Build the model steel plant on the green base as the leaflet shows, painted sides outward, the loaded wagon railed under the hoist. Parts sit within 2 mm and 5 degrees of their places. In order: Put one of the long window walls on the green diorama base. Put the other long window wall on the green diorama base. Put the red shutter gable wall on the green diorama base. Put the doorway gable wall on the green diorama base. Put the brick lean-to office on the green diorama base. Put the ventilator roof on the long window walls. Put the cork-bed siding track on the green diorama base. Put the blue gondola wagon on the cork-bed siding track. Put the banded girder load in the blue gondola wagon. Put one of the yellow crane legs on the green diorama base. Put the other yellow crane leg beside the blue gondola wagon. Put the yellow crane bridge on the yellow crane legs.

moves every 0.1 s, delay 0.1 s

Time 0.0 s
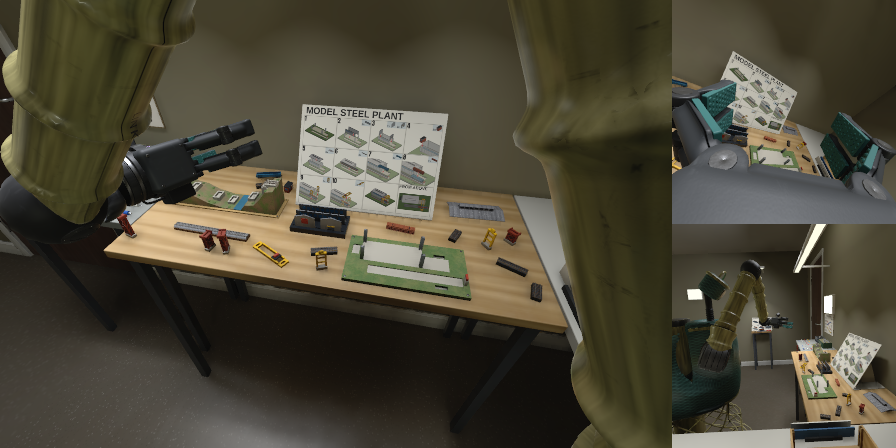C540 R458553363557508582577462449112e511468293 E495540

hold
Re504502507
Re510506519
Re513509526
Re512509526
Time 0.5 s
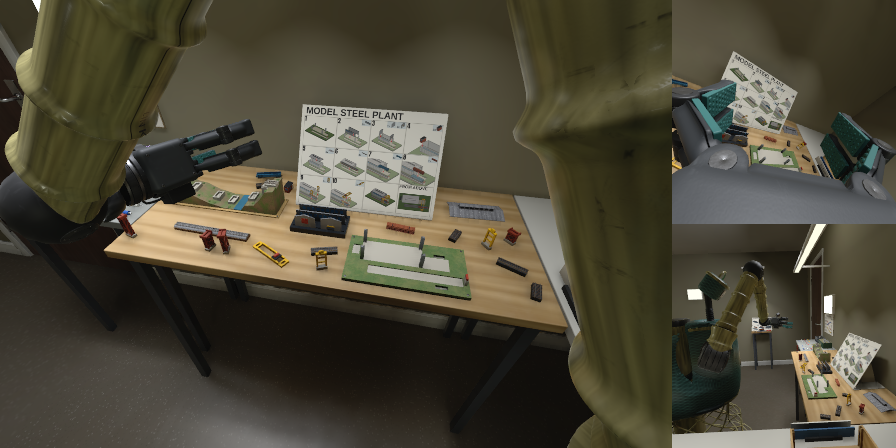C540 R458553363557508581577462449112e514469297 E495540

hold
hold
hold
hold
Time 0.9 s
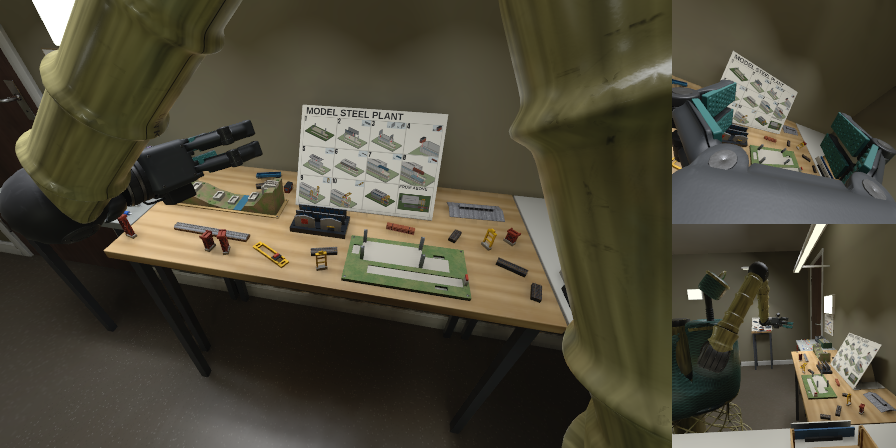C540 R458553363557508581577462449112e517472304 E495540

hold
hold
hold
B500500505
B500500513
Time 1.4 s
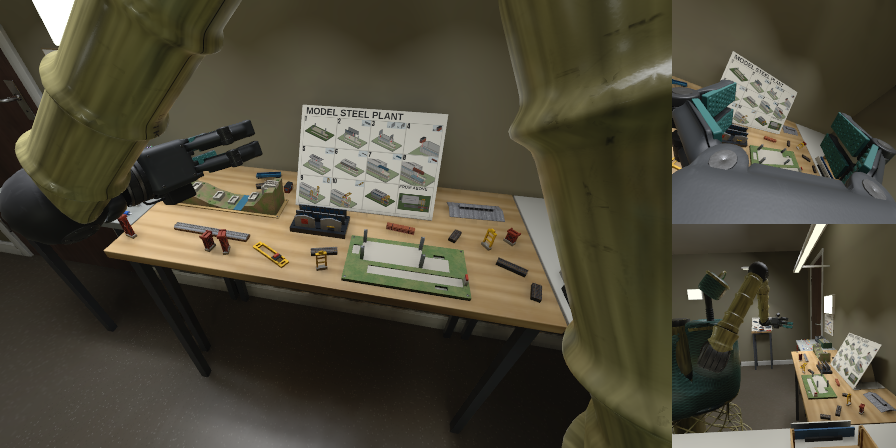C540 R458553363557507581577462449112e516472303 E495540

B500500521
R498500499 B500500529
B500500538
B500500545
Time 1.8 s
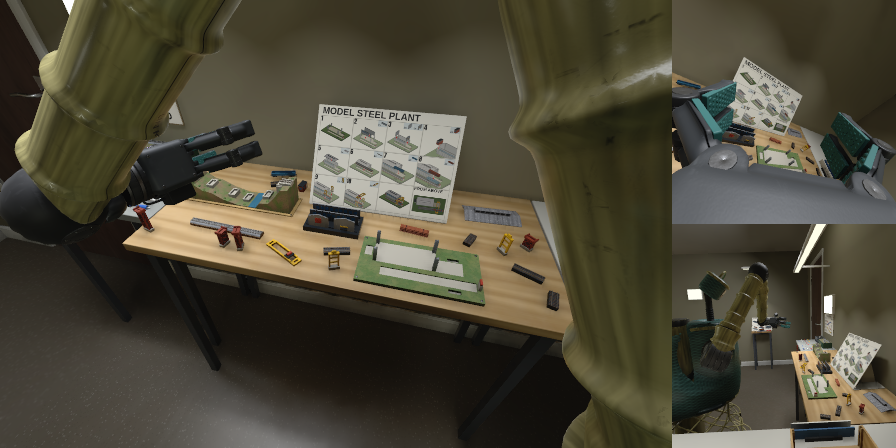C540 R458554363557508582577462449112e516472303 E495540

B500500552
B500500558
R499500500 B500500563
B500500568
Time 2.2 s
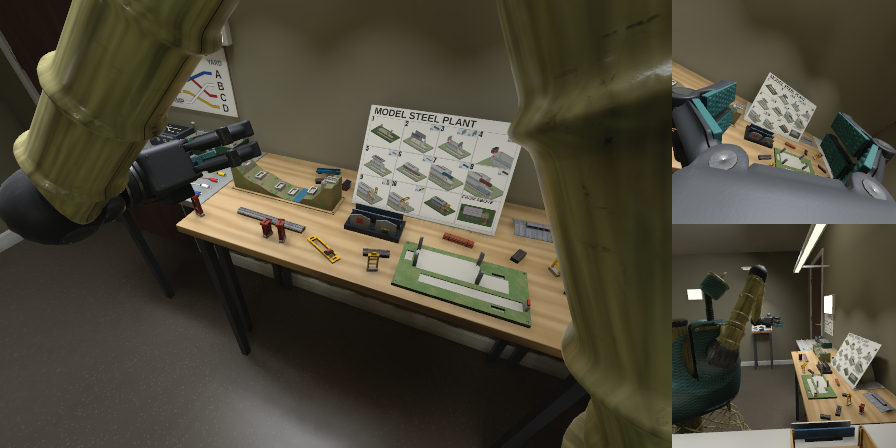C540 R458554363557508581577462449112e516472303 E495540

B500500573
B500500576
R499500499 B500500578
B500500580
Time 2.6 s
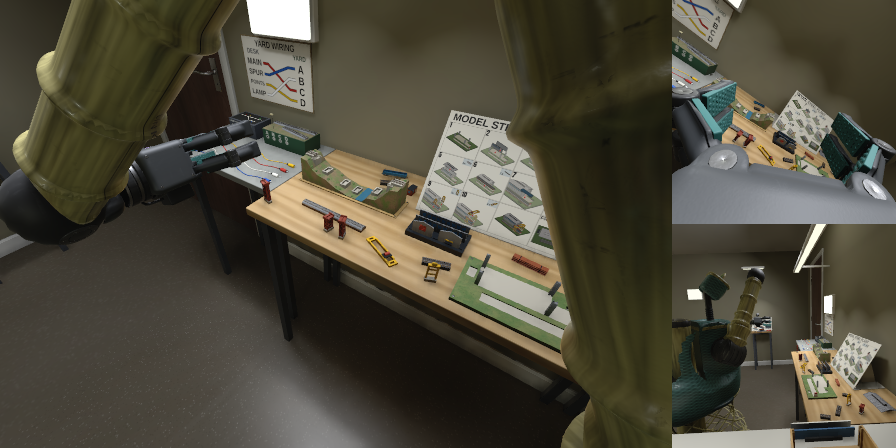C540 R457554363558508581577462449112e516472303 E495540

B500500581
B500500580
B500500579
B500500578
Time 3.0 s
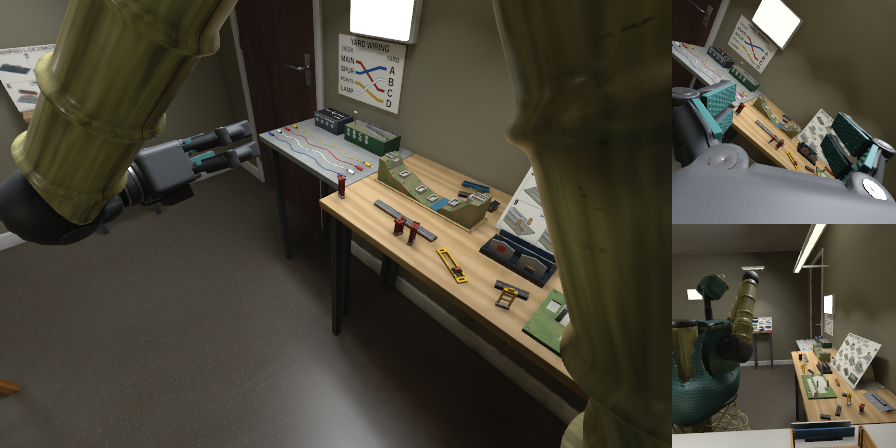C540 R457554363558508581577462449112e516472303 E495540

B500500575
B500500570
R501499500 B500500565
B500500561
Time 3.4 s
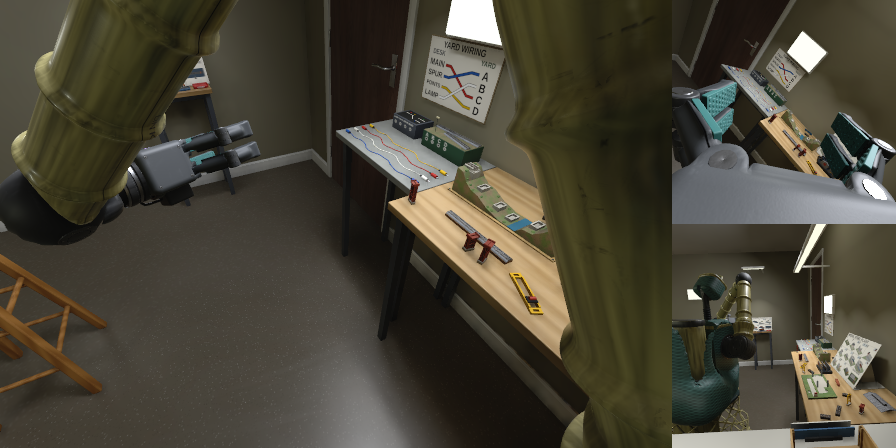C540 R457554363558508581577462449112e516472303 E495540

B500500555
B500500548
R501500500 B500500541
B500500533
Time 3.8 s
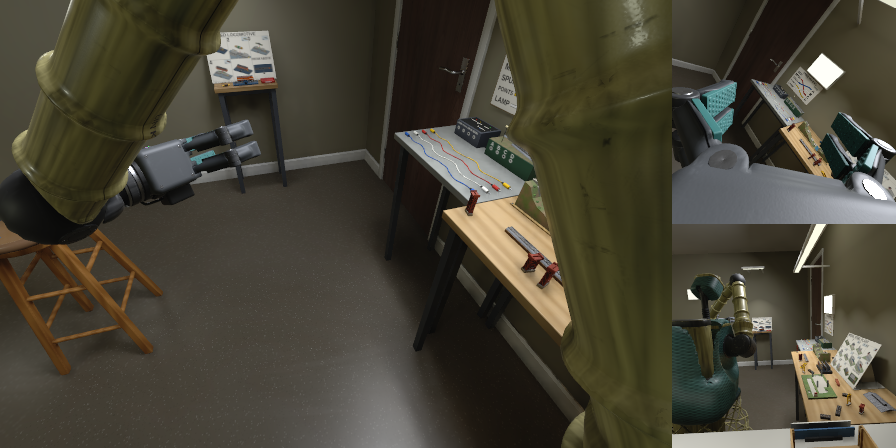C540 R457553363558508581577462449112e516472303 E495540

R501500500 B500500525
B500500517
R501500500 B500500508
hold
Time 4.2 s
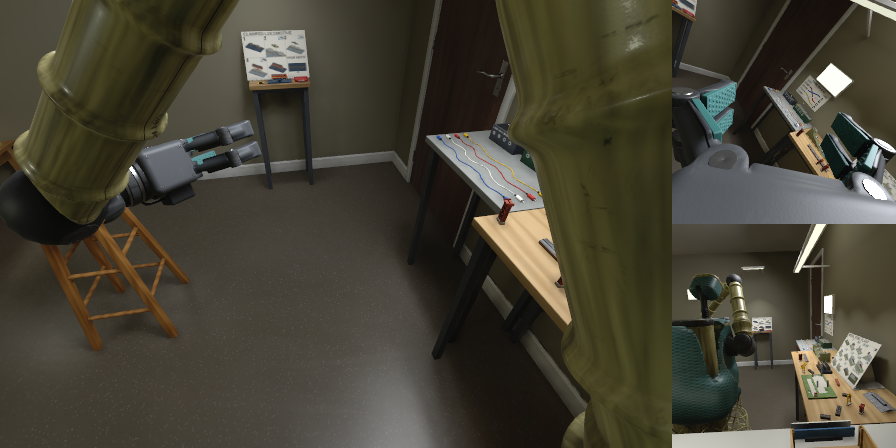C540 R458554363558508581577462449112e516472303 E495540

hold
hold
R500500500
hold
hold
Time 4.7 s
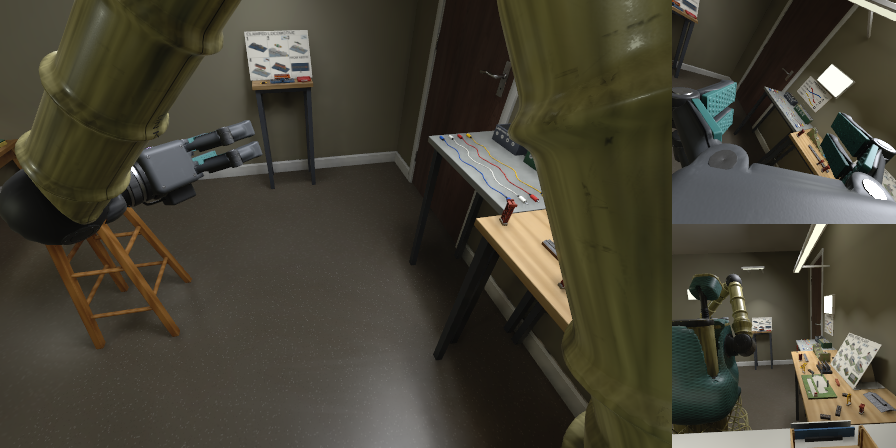C540 R458554363557508581577462449112e516472303 E495540

hold
hold
B502500500
B508500500
B517500500
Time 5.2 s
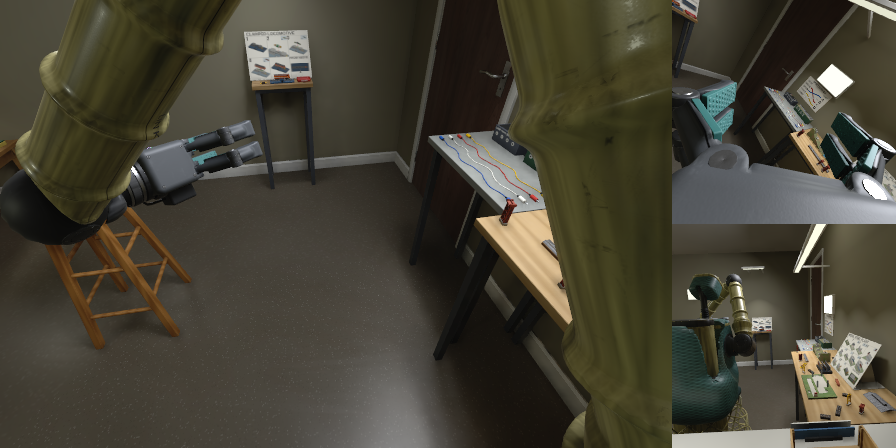C540 R458554363557507582577462449112e516472304 E495540

B525500500
B532500500
B539500500
B546500500
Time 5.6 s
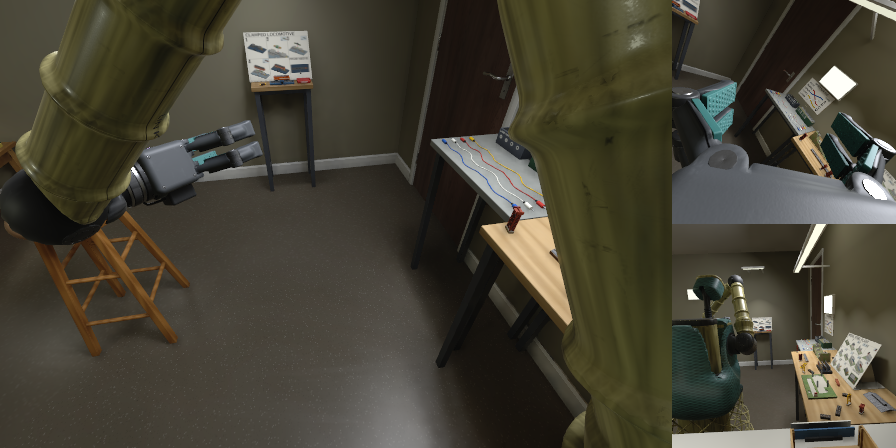C540 R458554363557507582577462449112e516472304 E495540

B553500500
B558500500
B562500500
B565500500
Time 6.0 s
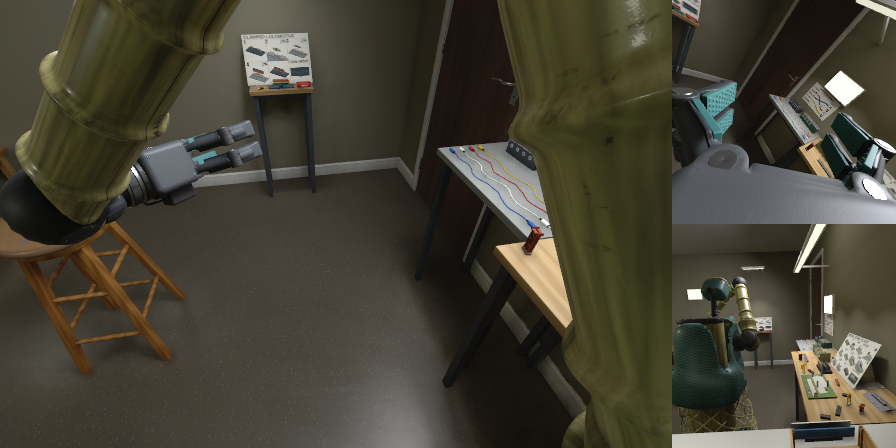C540 R458554363557508582577462449112e516472303 E495540

B567500500
B569500500
B570500500
B569500500
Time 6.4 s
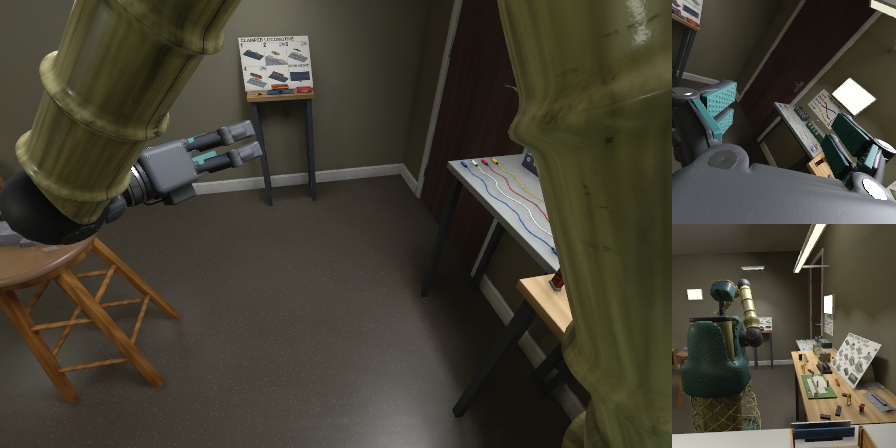C540 R458554363557508582577462449112e516472303 E495540

B567500500
B565500500
B561500500
B556500500
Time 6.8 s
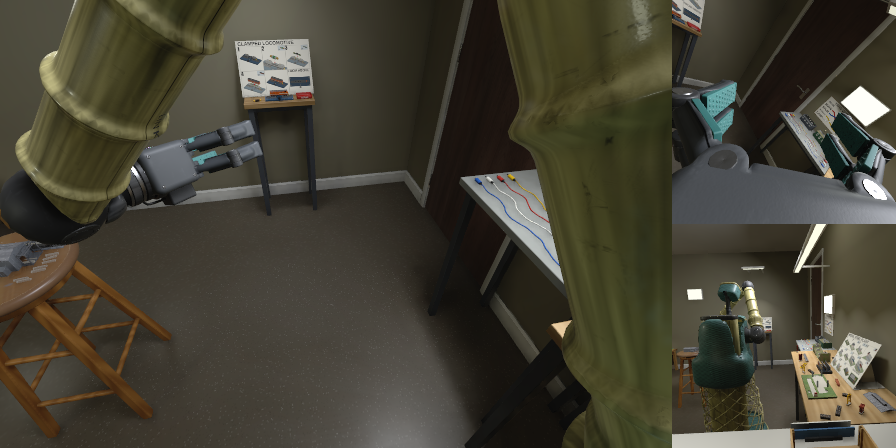C540 R458554363557508581577462449112e516472303 E495540

B551500500
B545500500
B538500500
B530500501
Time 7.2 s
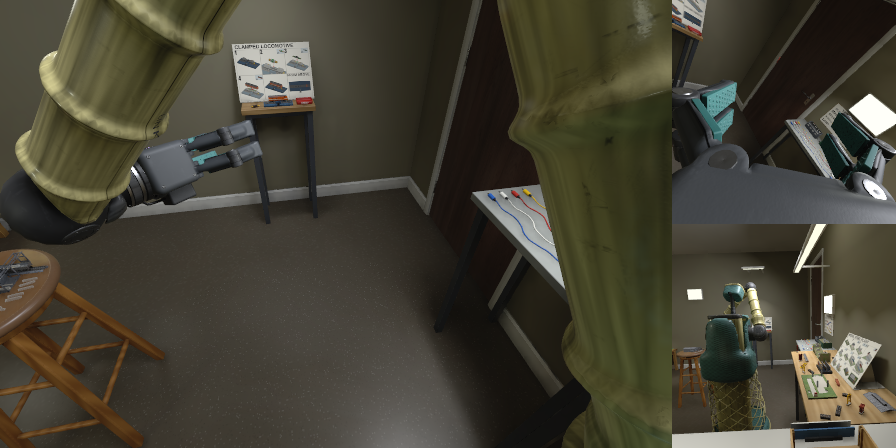C540 R458554363557508581577462449112e516472303 E495540

B522500501
B514500500
B506500499
B501500497
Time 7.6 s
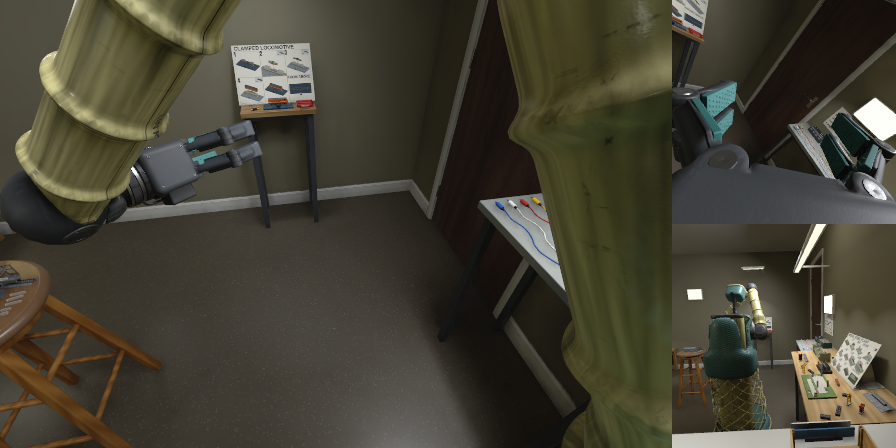C540 R458554363558508581577462449112e516472303 E495540

B500500492
B500500485
B499500478
R501500500 B499500471
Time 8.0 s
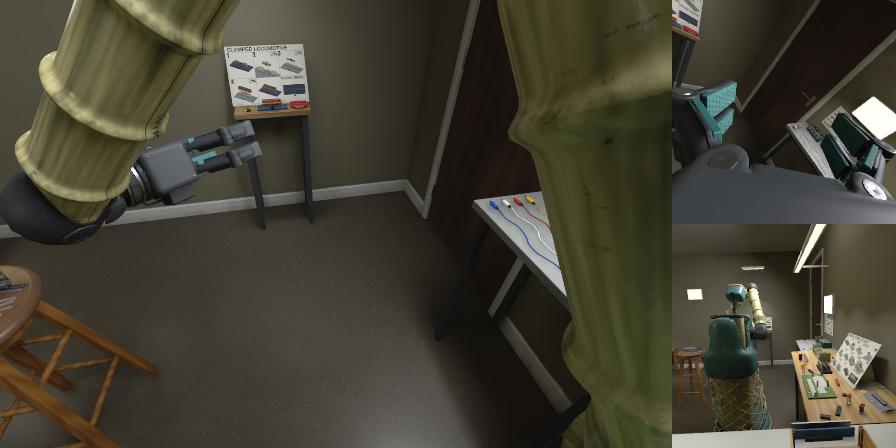C540 R458554363557508581577462449112e516472303 E495540

R501499499 B500500465
B500500459
R501500501 B500500454
B500500449
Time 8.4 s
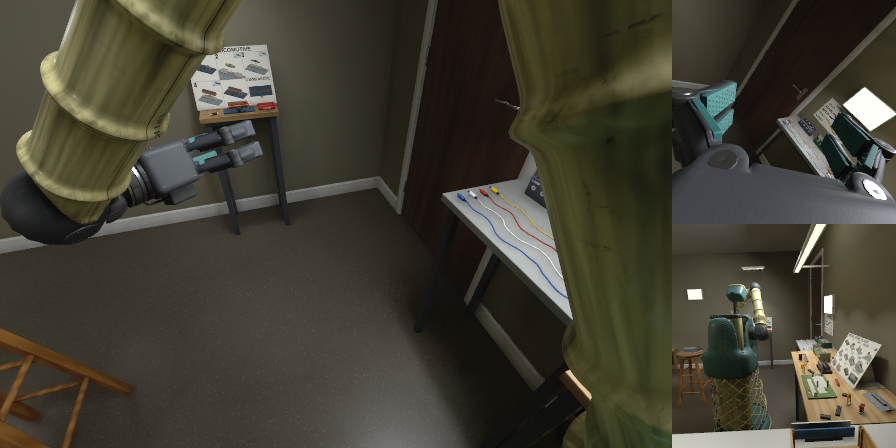C540 R458554363557508581577462449112e517472303 E495540

B500500443
B500500438
B500500434
R501500500 B500500430
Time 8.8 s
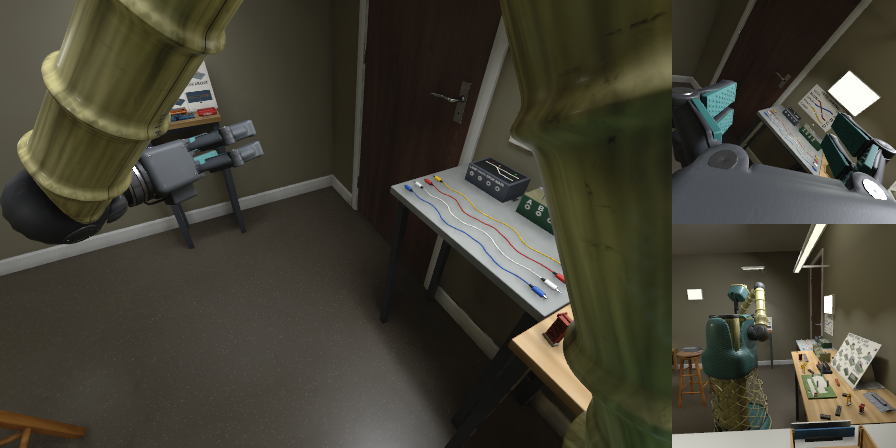C540 R458554363557508581577462449112e517472303 E495540

B500500427
B500500424
B500500422
B500500420
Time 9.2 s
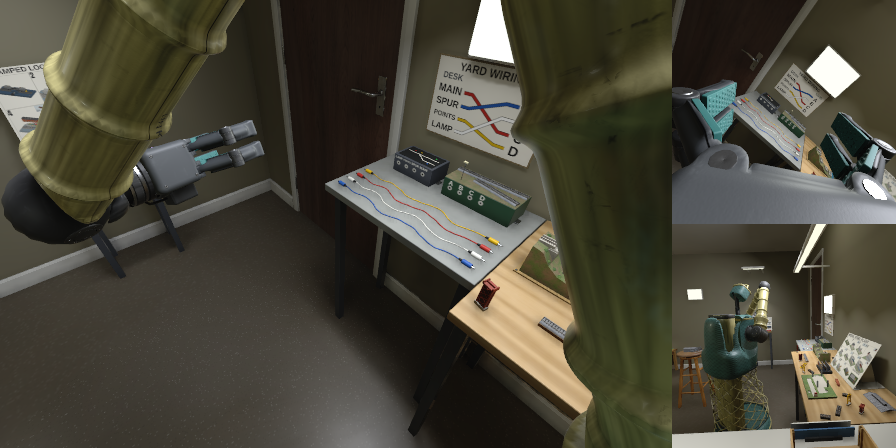C540 R458554363557508581577462449112e517472303 E495540

B500500418
B500500417
B500500417
B500500418
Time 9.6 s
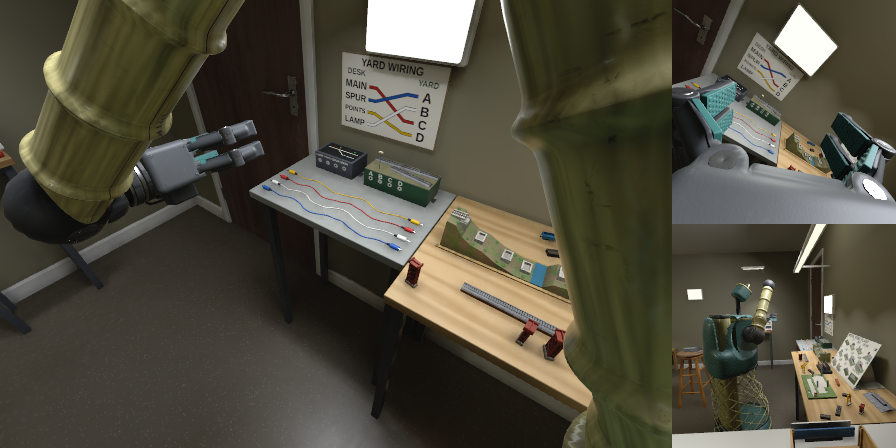C540 R458554363557508581577462449112e517472303 E495540

B500500419
B500500420
B500500421
B500500423
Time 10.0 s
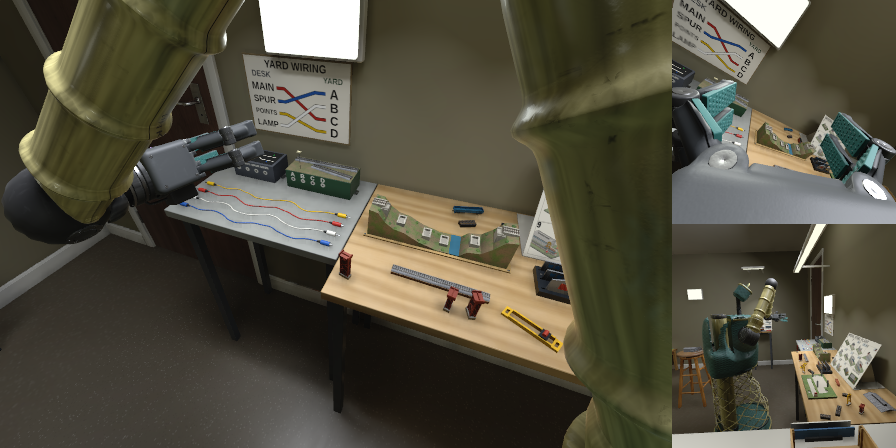C540 R458554363557508581577462449112e517472303 E495540

B500500426
B500500430
B500500434
B500500438
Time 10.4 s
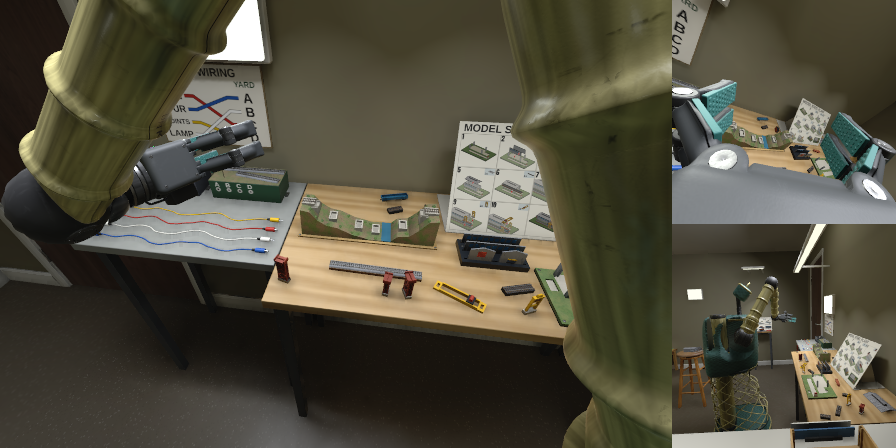C540 R458554363557508582577462449112e517472303 E495540

B500500443
R499500499 B500500447
B500500453
B500500459
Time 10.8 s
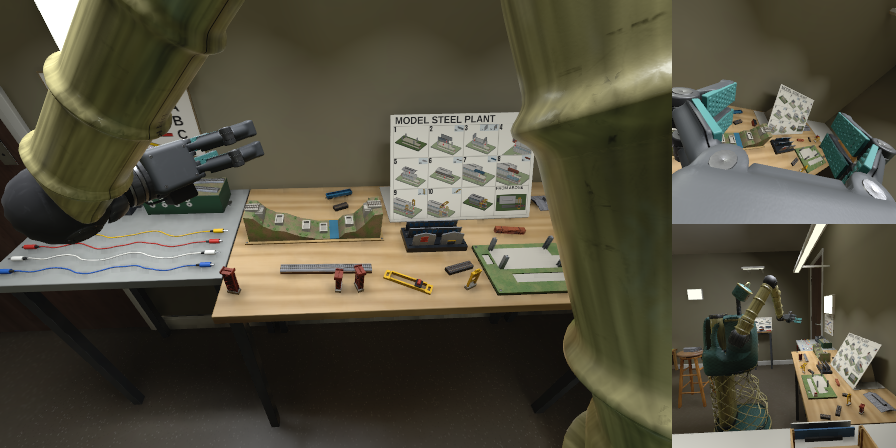C540 R458554363557508582577462449112e517472303 E495540

B500500464
B500500470
R499500500 B500500477
B500500484
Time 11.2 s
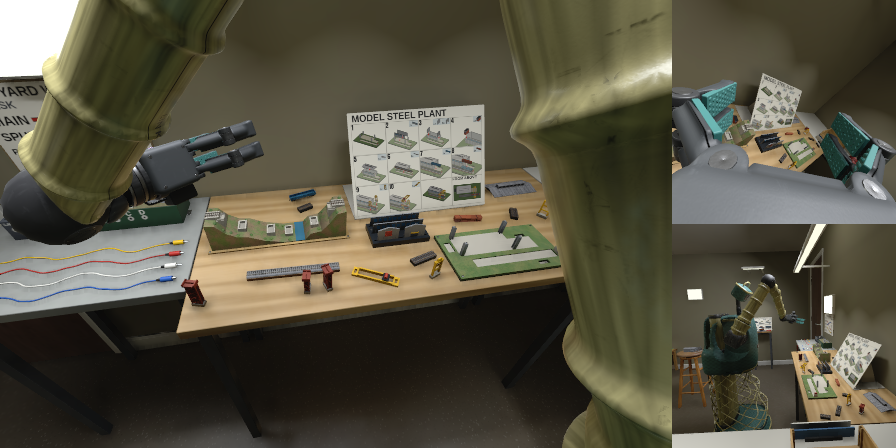C540 R458554363557508582577462449112e517472303 E495540

R498500499 B500500490
hold
hold
hold
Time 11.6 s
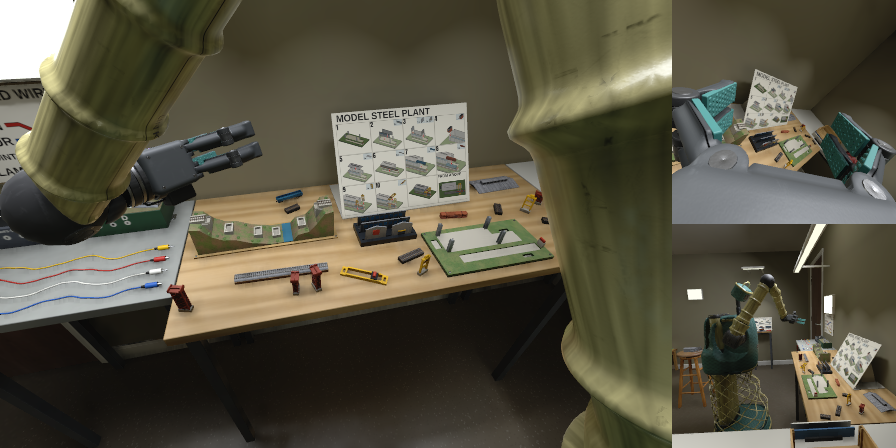C540 R458554363557508582577462449112e516472303 E495540

E490499
E468496
E445493
E435491
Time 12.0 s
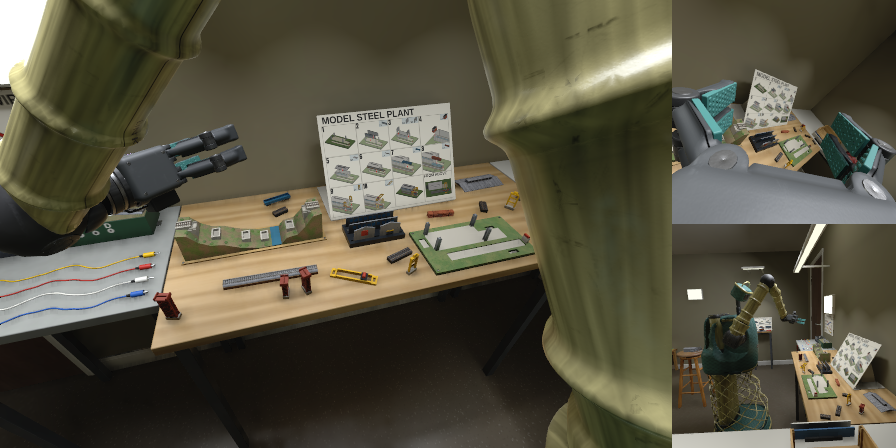C539 R448554359551508586581462455112e511472304 E491539

E447493
hold
hold
hold
